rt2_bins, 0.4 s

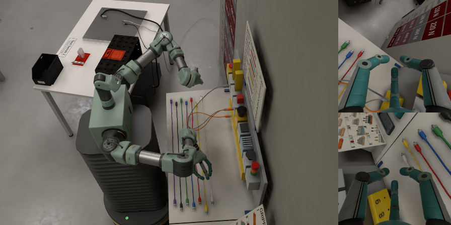R 489 -266 934, 34 -66 -67, -18 65 -74, 29, tips 0 -22 147, 20 11 147, -19 11 146. L 488 365 1032, 23 70 -67, 21 64 74, 28, tips 0 22 146, 19 -11 147, -19 -11 147. Base. Camera 447 -1101 2553, -7 62 -78, 99 -2 -11

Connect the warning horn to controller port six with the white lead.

0 130 93 108 125 137 94 204 128 128 128 128 128 128 128 128 128 130 127 92 128 127 156 204 128 128 128 128 128 128 128 128 128 128 128 128
